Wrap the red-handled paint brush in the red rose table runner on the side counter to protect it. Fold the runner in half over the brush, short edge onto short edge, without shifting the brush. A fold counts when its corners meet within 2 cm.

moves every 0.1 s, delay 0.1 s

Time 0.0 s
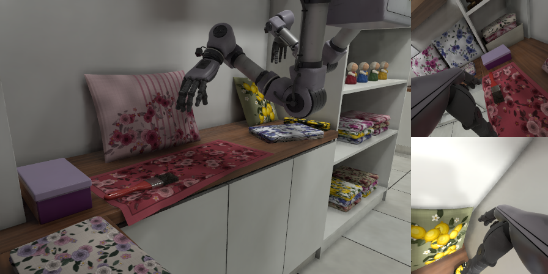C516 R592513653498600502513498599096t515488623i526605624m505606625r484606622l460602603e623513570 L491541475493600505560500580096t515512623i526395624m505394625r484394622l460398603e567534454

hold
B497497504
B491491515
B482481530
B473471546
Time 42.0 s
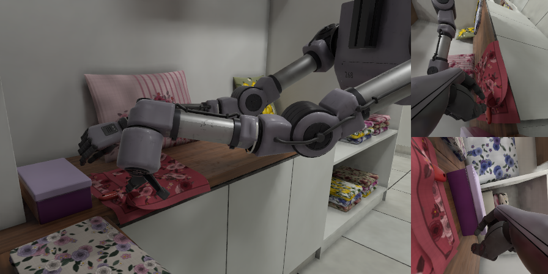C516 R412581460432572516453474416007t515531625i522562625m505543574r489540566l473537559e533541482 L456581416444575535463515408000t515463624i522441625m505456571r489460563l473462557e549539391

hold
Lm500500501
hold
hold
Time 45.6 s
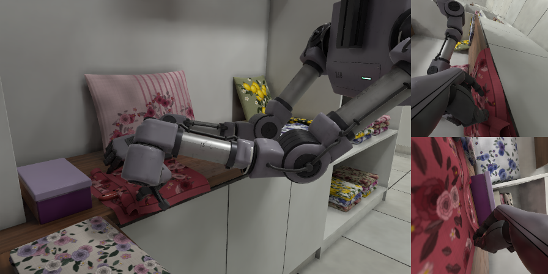C516 R424594469431571514454472416000t513543624i521550626m505544569r489540562l473538556e547562486 L461593428450575543449515416017t515476624i522431626m505457574r489460566l473462560e548555397

R487498487m500500497r500501497l500501498 L486500486500497500500
R488497486t505517493m500500497r500501497l500501498 L485498487500497500500
R487496486m500500497l500501498 L486498486499497500500
R486497485r500501498 L486499486499496500500
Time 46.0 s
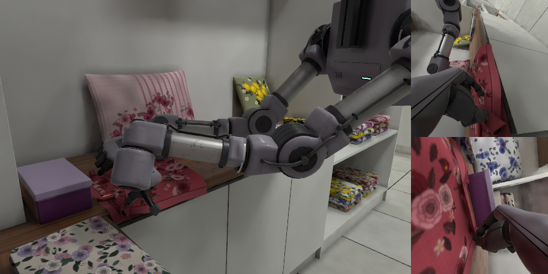C516 R419593464432571514454472416000t512545623i521549625m505544566r488541558l473538553e541557483 L455593423448575541453515413016t515475624i522431626m505457574r489460566l473462560e544550393

R486497485m500501498r500501499l500501499 L487499487500496500500
R487497486r500501499l500501499 L488497488500497500500
R489495488m500501499r500501499 L489494489500498500500
R492490492l500501499 L492489493
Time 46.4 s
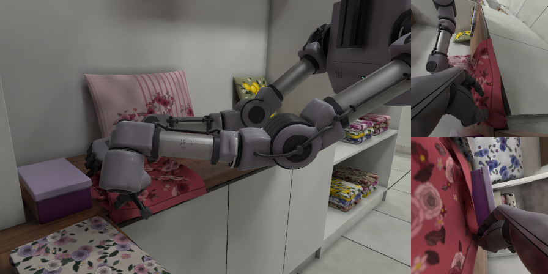C516 R413592458431571514454472416000t511545623i521549625m505544563r488542556l472539552e535549480 L449592417447575538457515411016t515475624i522431626m505457574r489460566l473462560e540544389

R496484496 L497484497500499500500
R501479501 L502480502
R505478504 L504478504500500500500
R505485504 L504485504
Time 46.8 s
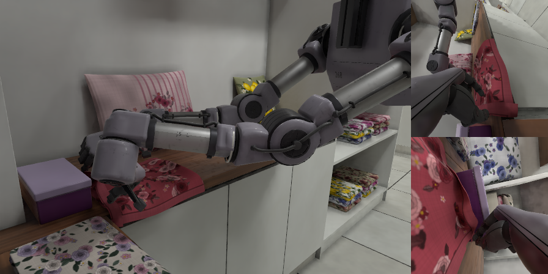C516 R411586456431571514454472416000t511546623i521549625m505545563r488543555l472540551e533546479 L447586415446575537458514410016t515475624i522431626m505457574r489460566l473462560e539543388

hold
L500499500
Rt506515494i499484492
hold
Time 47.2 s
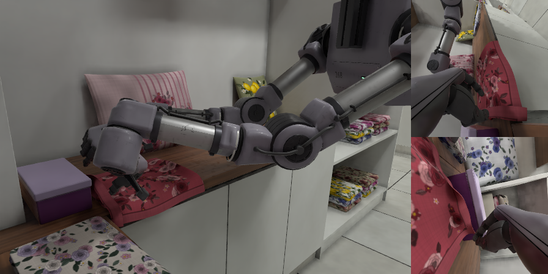C516 R412582457432571514454472416000t511546623i520548625m505545563r488543555l472540551e535548479 L448582416446575538458515410016t515475624i522431626m505457574r489460566l473462560e540545389

Rt505508497i499491496m500501498r500501499l500501499
Rt504501500i500499500m500501499
Rm500500502r500499502l500499501
R511501510501500499500t503502499m500499504r500498504l500498503 L505502508501503500500
R526503523502499498500t502502499i500497499m500498505r500498505l500498504 L513504518501507500500
R538509532503500497500t502502499i500498499m500499505r500499504l500499504 L519509523502510499500
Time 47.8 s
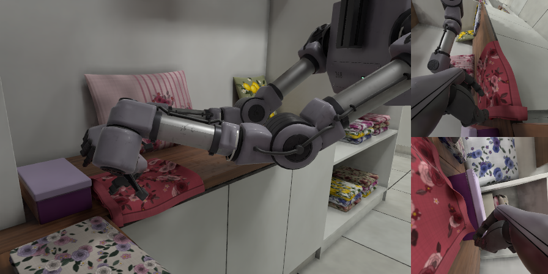C516 R413582458432572515454473416000t512543624i521550626m505545564r488542557l472540551e536550479 L448582417446575539457515411016t515475624i522431626m505457574r489460566l473462560e540545389

R541514533503501497500t502502499m500499504r500499503l500499503 L518515521503511499500
R533519527502502498500t502502499i500499500m500500503r500499503l500499503 L511518513503509499500
R525522520503503498500t501500500i500503501m500500503r500499503l500499503 L506520507502506499500
R515519512502503498500t502502500i500503501m500500503r500500503 L503517504501503499500
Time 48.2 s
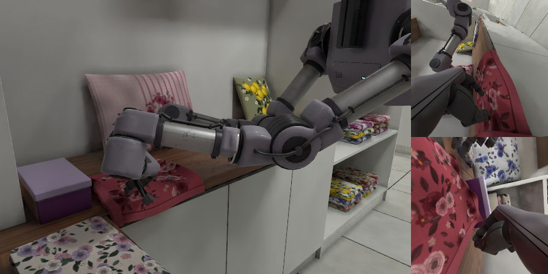C516 R429587470434573518452478415000t512541624i520548625m505544569r489541561l473538556e550564484 L456587426453574548445518418016t515475624i522431626m505457574r489460566l473462560e541545392

R508514506t502504499i500499500r500500502 L501513502
R502510503m500500501r500500501 L500509500
R500506501m500500499r500500499l500500499 L500506500
R500503500t502504499i500497499m500500498r500500498 L500503499500500500500
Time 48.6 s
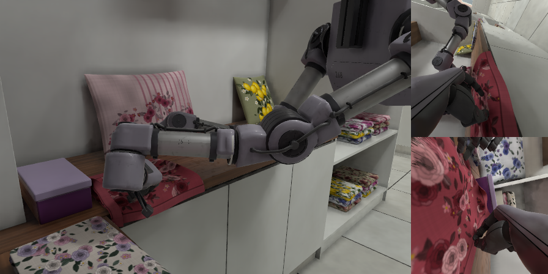C516 R433593474436574521449480416000t512542624i521550626m505544572r489540564l473538558e554567485 L457593427455574550443520420016t515475624i522431626m505457574r489460566l473462560e539543392

Rt502506498i500495498l500501498
R500501500t503513496i499488495m500500498r500501498 L500501500
Rt504519493i499482491m500500497r500500497l500500498
Rt504519493i498482491m500500497r500500497l500500498
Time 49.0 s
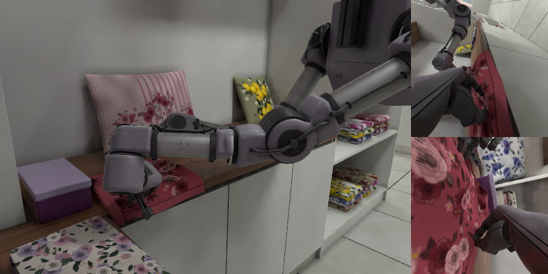C516 R433594474436574521449480416000t512544623i521550625m505544570r489541562l473538556e554567485 L456594427455574550443520420016t514475624i522431626m505457574r489460566l473462560e539543392

Rm500500497r500501497l500500498 Lt501502500
Rt506515494m500500497r500501497l500501498
R501500501i499486493m500500497l500501498 L501500501
R501499502m500500497r500501498l500501498 L502500502
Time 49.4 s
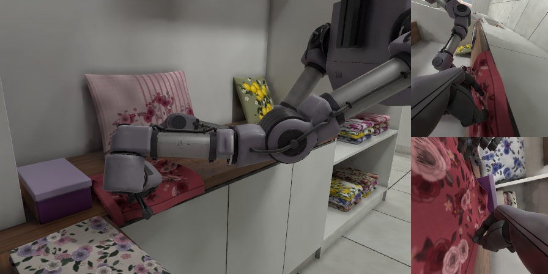C516 R433594474436574521449480416000t510549622i520545623m505544567r488542558l473539554e554567485 L456594427455574550443520420016t514475624i522431626m505457574r489460566l473462560e539543392

R502499504m500500497l500501498 L503501504500501500500t502502501
R504499507m500501498r500501499 L504501506
R505500510 L505501507500501500500
R506500511 L506501508500502499500t502499500
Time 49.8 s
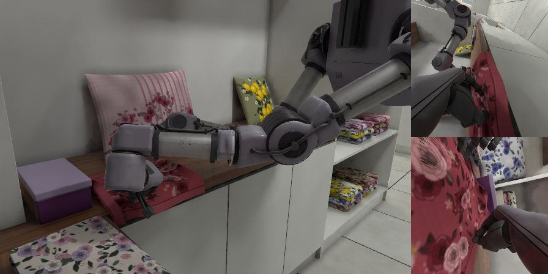C516 R434594475436574521449480416000t510549622i520544623m505545564r488543556l472540551e555568486 L457593428455574550442519421019t515478625i522431626m505457574r489460566l473462560e540544393

R506500511m500500499 L507501508
R505500510t506506498i500494497m500500498r500501498l500501499 L506501508t502497500
R505501510t504498501i500502501 L505502508501501500500
R504501508t504498501i500502501m500499501r500499502l500500501 L505502507
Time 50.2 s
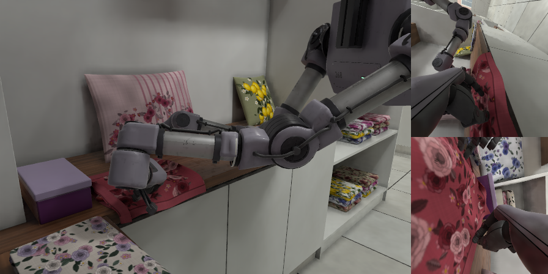C516 R436594480436574521449480416000t510549622i520544623m505545563r488543556l472540551e557570489 L459593431456574551441519421019t515478625i522431626m505457574r489460566l473462560e542547395

R502500504t504501500i500499500m500499504r500498504l500498503 Lt502497499
R501500502t505509497i499491496m500499505r500498504
Rt506516494i499484492m500500502
Rt507516494m500500499r500501499l500501499
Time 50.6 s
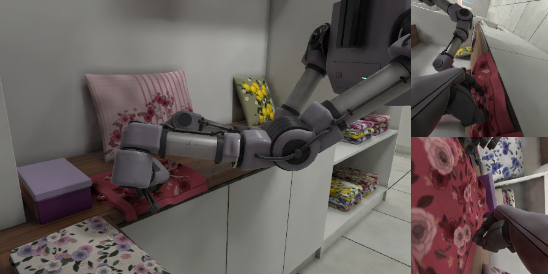C516 R437594482436574521449480416000t510547622i520546624m505544565r488542558l473539553e558571491 L460594432457574552440519422017t515475624i522431626m505457574r489460566l473462560e543548396

Rm500500498r500501498
Rm500500498l500501498
Rm500500498
Rt507515494i499486492m500500498r500501499
R501501500 Lt502500500
R503501503500499500500 L501501501500501500500
R506501506500498500500 L502501502
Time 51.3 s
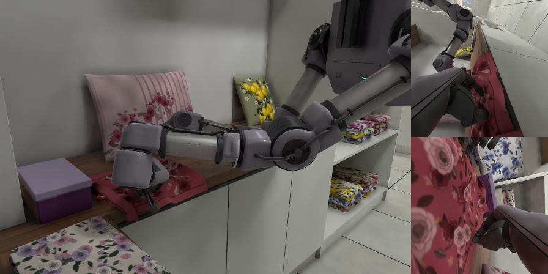C516 R437594482436574521449480416000t510550622i520543623m505545564r488543556l472540551e558571491 L460594432457574552440520422016t515475624i522431626m505457574r489460566l473462560e543548396

R508501509500498500500 L503501503500501499500
R509501510500498500500 L504501503500501499500
R509500510500498500500 L503501502
R508501510500497500500i499486493 L503501502500501500500
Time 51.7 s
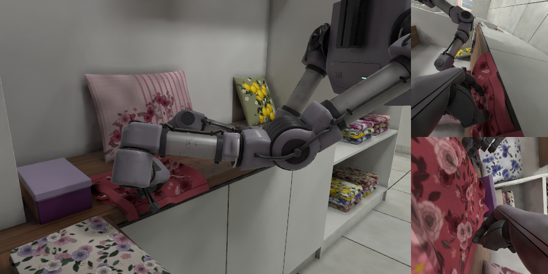C516 R440594485435574519452480415000t510550622i520543623m505545564r488543556l472540551e560572494 L461594433458574552439520423017t515476624i522431626m505457574r489460566l473462560e543548396

R508501510 L503501503500502500500t502499501
R508500509500498500500 L503501503
R507500507500498499500
R504501505 L502501502
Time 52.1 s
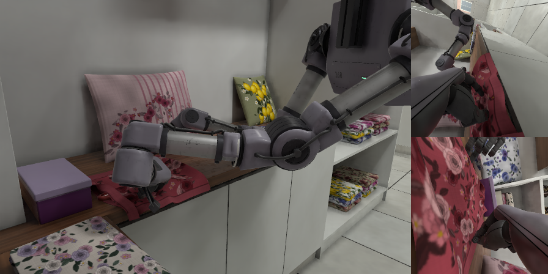C516 R443594488435574517454480413000t510550622i520544623m505545564r488543556l472540551e563574498 L462593434458574553438519424017t515476625i522431626m505457574r489460566l473462560e543548397

R502498503 L502499502
R501495501 L501496501
R497487497 L499489499t501498499
R492480492 L495481496501499500500t500499499
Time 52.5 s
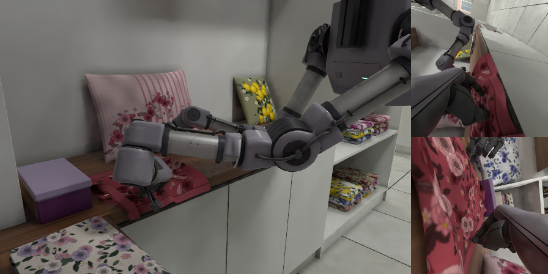C516 R444593490435574516455480413000t510550622i520544623m505545564r488543556l472540551e563574500 L463593434459574553438519424017t516476625i522431626m505457574r489460566l473462560e543549397

R483475483 L490476491500497500500t498500500
R477475476t505494502i501506502m500499500r500499501 L488476489500496500500t498501500
R483484481t504494502m500498504r500498504l500499503 L491485491500497500500
Rt504494501m500498506r500497506l500498505
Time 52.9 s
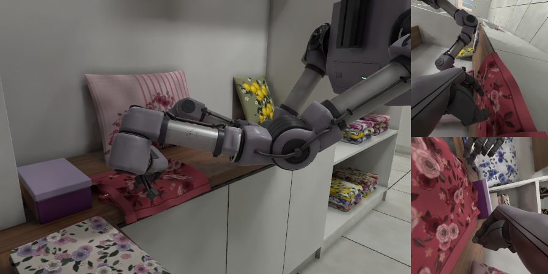C516 R438584484435574516455480413000t510549623i520545624m505545564r488543556l472540551e556570495 L459585431457574552440520422016t515475625i522431626m505457574r489460566l473462560e542547396

R501500500t503500499i500501500m500499506r500498506l500498505
Ri500499500m500500503r500499503
R500500500i500500501m500501500r500501500l500500501
Rl500501499
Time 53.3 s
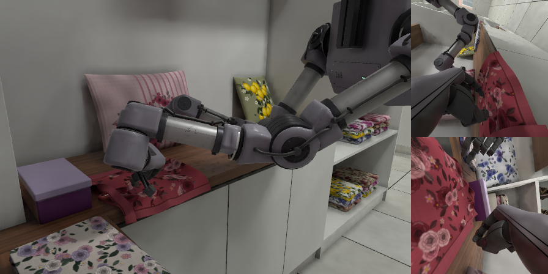C516 R437583482435574516455480413000t510547622i520546624m505543570r489540562l473538556e554569493 L459583430456574551441520421016t515475624i522431626m505457574r489460566l473462560e542547395

R499500500t502497501i500504501m500500499 L499499500
R499500500t502497501i500505502m500500501r500499501l500500501
Rm500499503r500499502l500499502
Rr500499503
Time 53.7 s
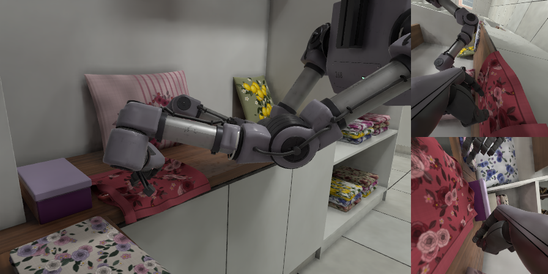C516 R436582482435574516455480413000t510545622i520545624m505544569r489541562l473539556e554569493 L458583430456574551441520421016t515475624i522431626m505457574r489460566l473462560e541546395

Rl500500502 L500500499
Rm500500501l500500501
Rt501497500
hold
R497499496502502499500t501494501i501508503 L498501496498497501500t500504500i500497500
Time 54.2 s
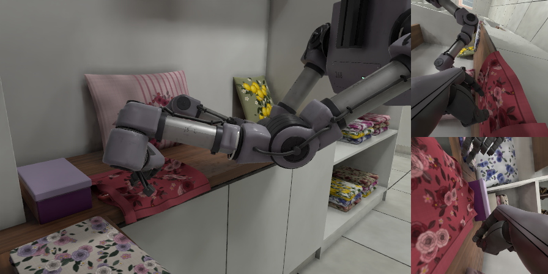C516 R436582482435574516455480413000t509545622i520546624m505543572r489540565l473538558e554569493 L458583430456574551441520421016t515475624i522431626m505457574r489460566l473462560e541546395

R493497490503506498500t499485502i502518505m500500501r500500501l500500501 L495501491496492502500t500506500i500494500
R490495485504508497500t501477502i502524503m500500502 L494502486495489502500t500506500
R490494484505509497500t502480500i502520500r500500501 L493502484494489502500
R486494481504506497500 L490506484495489502500
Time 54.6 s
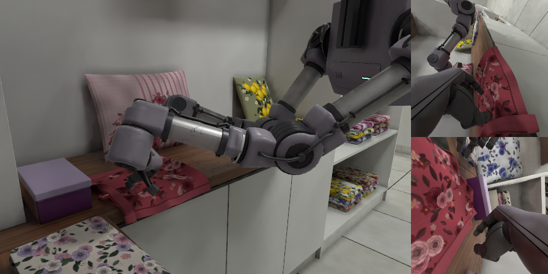C516 R434581478439576524448485416011t510528624i522566628m505543574r489540565l473538559e552566487 L456583426450576542450514415025t515481624i523426626m505457574r489460566l473462560e544550395

R480493477502503499500t502495500i500505499 L486510484498489501500
R477494476t502499500i500501499 L486515485500492500500
R478496476t502500501i500499499 L490516489
R482498480 L495518494
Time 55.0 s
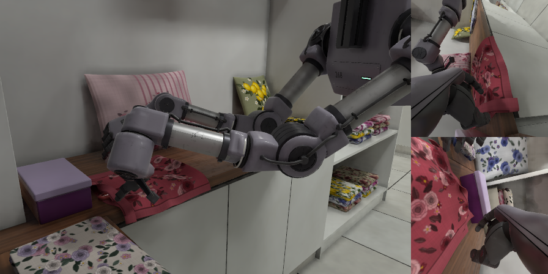C516 R426579469442576529444488418023t513520623i523573626m505543574r489540566l473538559e545559479 L451588419444576533461511409026t515482624i523425626m505457574r489460566l473462560e544550393

R487499485t501501501 L498515499
R492500492 L500510501
hold
Rt501501500i500499500
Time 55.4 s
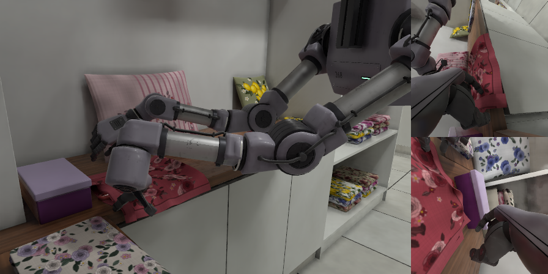C516 R420579464442576529444489418022t514521624i523572626m505543574r489540566l473538559e540553476 L450593418444576533461511409026t515482624i523425626m505457574r489460566l473462560e543549392

R500500500
hold
hold
hold
R501500500
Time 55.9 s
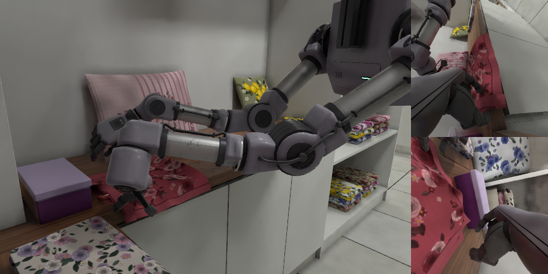C516 R420579464441576529444488418021t515521624i523571626m505543574r489540566l473538559e540552476 L450593418444576533461511409026t515482624i523425626m505457574r489460566l473462560e543549392

L501500501
R501500500
hold
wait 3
L499500499t500496500i499504500
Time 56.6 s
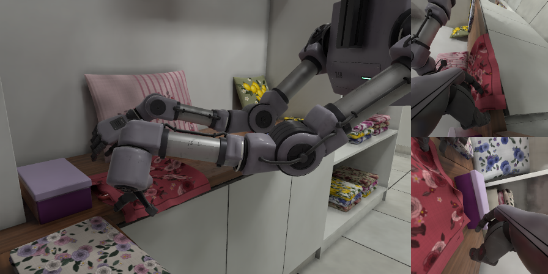C516 R421579464441576529444488418021t515521624i523571626m505543574r489540566l473538559e540553476 L450593419444576533461511409026t515482624i523425626m505457574r489460566l473462560e543549392

L498500498t500494500i499506500
L497500497501501500500t500494500
L498500497502501500500t500495500i499506500
L498500496502501500500t500496500i499506500
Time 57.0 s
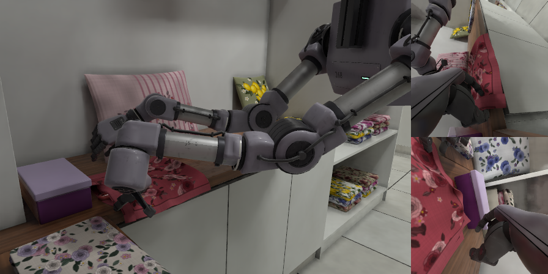C516 R421579464441576529444488418021t515521624i523571626m505543574r489540566l473538559e540553476 L449593418444576534460512409017t515476624i522431626m505457574r489460566l473462560e542548391

L498500496502501499500t500496500i499506500
L497500497502502499500t500496500i499507500
L497500497502502499500t500495500i499507500
L497499497502502500500t500495500i499507500
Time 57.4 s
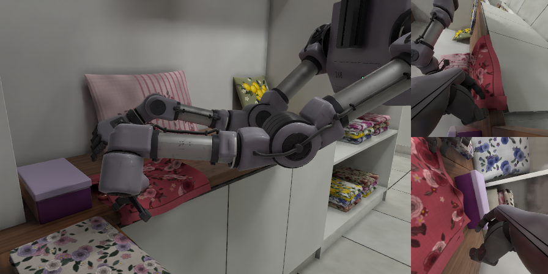C516 R421579464441576529444488418021t515521624i523571626m505543574r489540566l473538559e540553476 L448593417446575538458515410009t515472625i522439626m505457574r489460566l473462560e540544389

L498498497502502500500t500495500i499507499
L498498497t500495500i499507499
L498498497t500495500i499507499
L498498498t500495500
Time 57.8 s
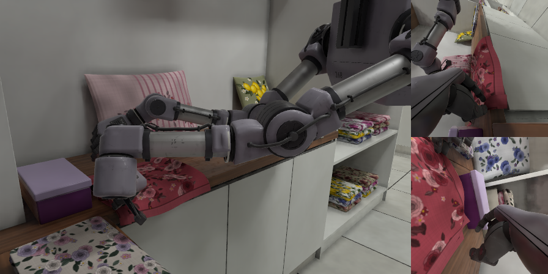C516 R421579464441576529444488418021t515521624i523571626m505543574r489540566l473538559e540553476 L447593416447574540457517412000t515466625i521447626m505457574r489460566l473462560e536538387

L498498498t500495500i500505499
Lt500495500i500504499
L499498498t500494500
Lt500493500
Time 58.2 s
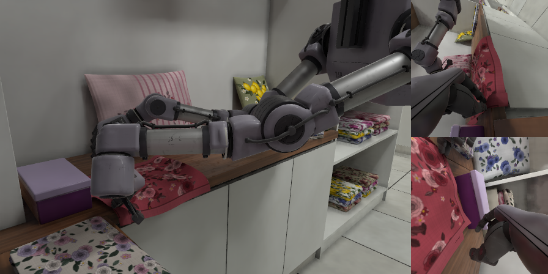C516 R421579464441576529444488418021t515521624i523571626m505543574r489540566l473538559e540553476 L447592415447574540457517412000t515461625i521450625m505457574r489460566l473462560e535535386

L500500500t501492499
Lt501494498i500504499
Lt502488496i499511496m500500499r500500499l500500499
Lt502482493i498518492m500500497r500500497l500500497
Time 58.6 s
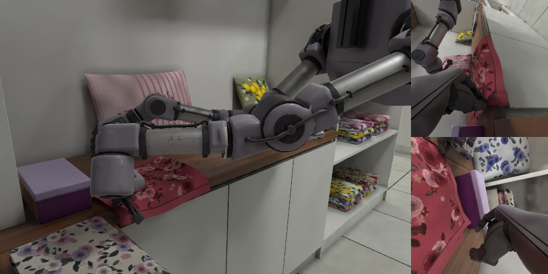C516 R421579464441576529444488418021t515521624i523571626m505543574r489540566l473538559e540553476 L447592415447574540457517412000t514459625i521449626m505457574r489460566l473462560e535535386

Lt503478491i498522489
Lm500500497r500500497
Lm500500497r500500497l500500498
R498503497t500498500i500502500 L500499500t506483493i499517492
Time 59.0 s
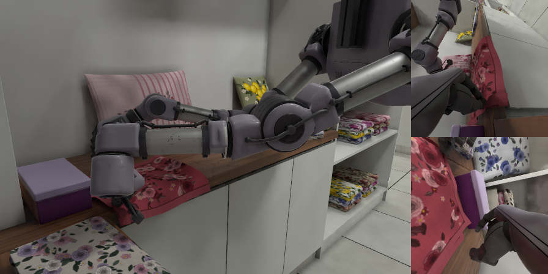C516 R421579464441576529444488418021t515521624i523571626m505543574r489540566l473538559e540553476 L447592415447574540457517412000t510454623i520455624m505456571r489460563l473462557e535535386

R493511488497498502500t500494500i500506500 L500496500t505500499i500499500m500501500r500500501l500500499
R489519481495496504500t500491500i501509500 L500493500t502521502i502475504m500500502r500500504l500500503
R488524482495496505500 L500491500t501532501i503463503m500500505r500500505l500500504
R490525487496498504500 L500490501499500500500t503529501i503468502
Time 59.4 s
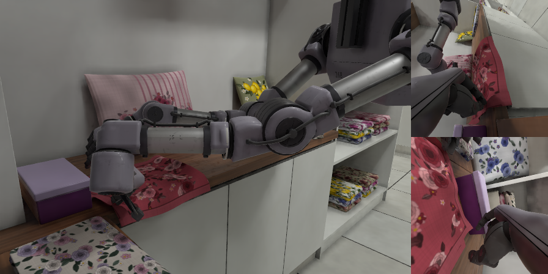C516 R417584459438575524448483417031t515515624i523578626m505543574r489540566l473538559e539551476 L447590415447574540457517411000t511462624i521447626m505457571r489460564l473462557e535537387

R495521493497499502500 L499492503497498501500t503520500i502481499
R499517496 L498493506495496501500
R500512498 L498496508496496501500
R500507500 L497497509
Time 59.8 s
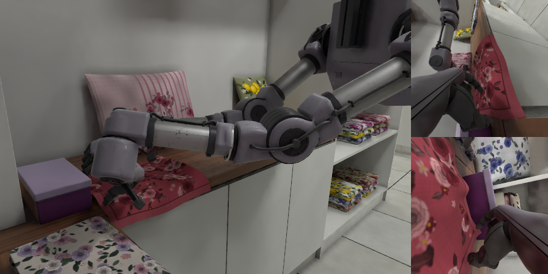C516 R415592456436574520449479417034t515512624i524581626m505543574r489540566l473538559e536549476 L446586416445576535459512409034t514487624i523420626m505456574r489460566l473462559e538542389

R501502501 L496499506
R504502502t501499500 L497499504
R508502505 L499500503
R511501508
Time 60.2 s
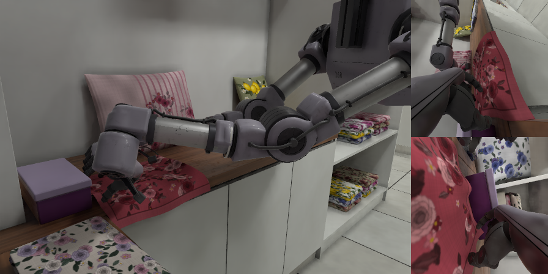C516 R416593456436574520449479416034t514513624i524581626m505543574r489540566l473538559e537549477 L445586419444576534460511409035t515488624i524419626m505456574r489460566l473462559e538542391

R512501508
R512501507t501497501
R511501507
R509501506t502497501
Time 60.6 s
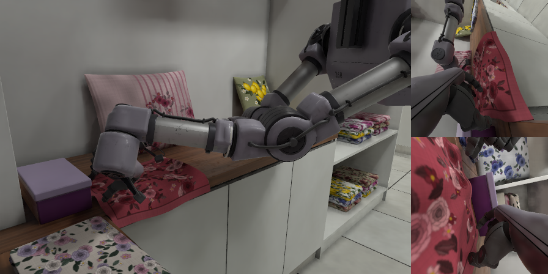C516 R421593459436574520449479416034t514513624i524581626m505543574r489540566l473538559e542555477 L445586419444576534460511409035t515488624i524419626m505456574r489460566l473462559e538541391

R506501504t502497500
R503501502
R500497501502502499500
R495492500503504497500t502497500
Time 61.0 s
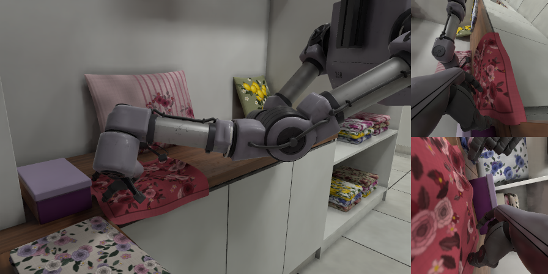C516 R423593461436574521449479416034t515512625i524581626m505543574r489540566l473538559e544558478 L445586419444576534460511409035t515488624i524419626m505456574r489460566l473462559e538541391

R486486498505508496500
R478484496505510495500t499501500
R477487492504509497500
R483493491502506499500
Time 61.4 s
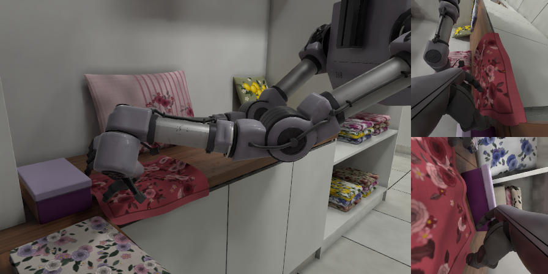C516 R417588460443576532439488422036t516510625i524581626m505543574r489540566l473538559e538550475 L445586419444576534460511409035t515488624i524419626m505456574r489460566l473462559e538542391

R493499494
hold
hold
hold
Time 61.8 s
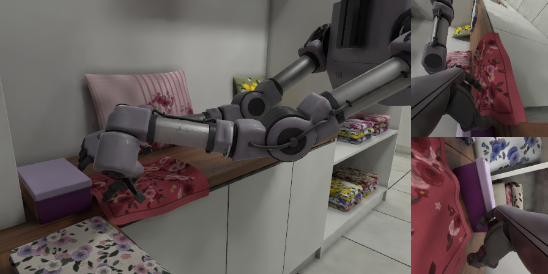C516 R414587458445576535436489424036t515511625i524581626m505543574r489540566l473538559e533543473 L445586419444576534460511409035t515488624i524419626m505456574r489460566l473462559e538542391

hold
R500499500 L500499500
Re501508499 Le501508500
Re501514498 Le501515500
Re501518498 Le501519500
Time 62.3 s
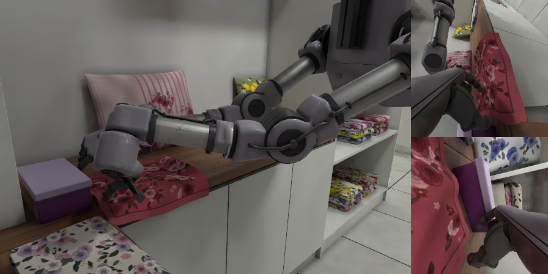C516 R414587458445576535436488424036t515511625i524581626m505543574r489540566l473538559e533544473 L445586419444576534460511409035t515488624i524419626m505456574r489460566l473462559e538542391

Re501518498 Le500519500
Re500519498 Le500519500
Re500519498 Le499519500
Re499518498 Le499518500
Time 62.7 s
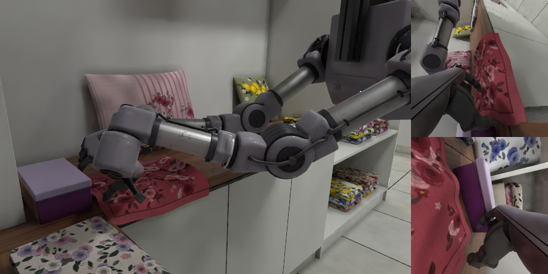C516 R414587458445576535436488424036t515511625i524581626m505543574r489540566l473538559e534552472 L445586419444576534460511409035t515488624i524419626m505456574r489460566l473462559e538550392

Re499515498 L500500500e499516500
Re499513498 Le499513499
R500500500e499509499 Le499509499
R500501500e500506499 L500501500
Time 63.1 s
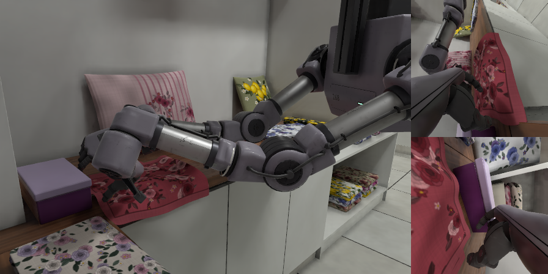C516 R414587458445576535436488424036t515511625i524581626m505543574r489540566l473538559e533558472 L445586419444576534460511409035t515488624i524419626m505456574r489460566l473462559e538557392

hold
hold
hold
hold
R499504498500505500500 L496504499501501500500
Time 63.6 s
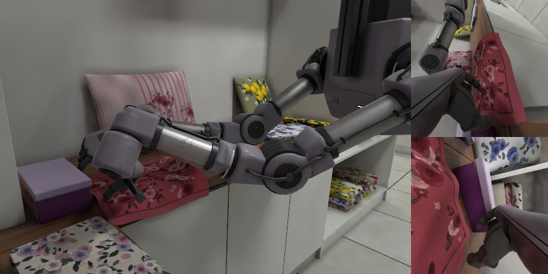C516 R414587458445576535436488424036t515511625i524581626m505543574r489540566l473538559e533560472 L445586419444576534460511409035t515488624i524419626m505456574r489460566l473462559e538559392

R498508496500510500500 L493507498
R497509494500512500500 L490508496501501500500
R496508494500511500500 L491508496500501499500
R495509495500507500500 L494509497500501500500
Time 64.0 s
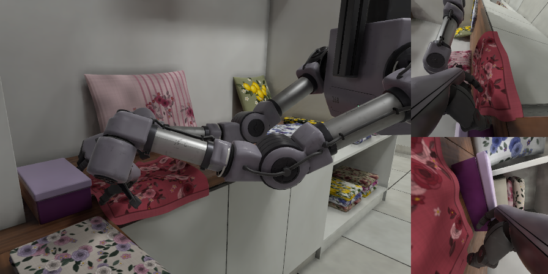C516 R413589457449576540428489431036t515511625i524581626m505543574r489540566l473538559e533557470 L443588418445575535459513410035t515488624i524419626m505456574r489460566l473462559e536555391

R494509494 L498511498
R496509496 L500512499500500500500
R498508498i500501500 L500510499
R499508499 L499508499
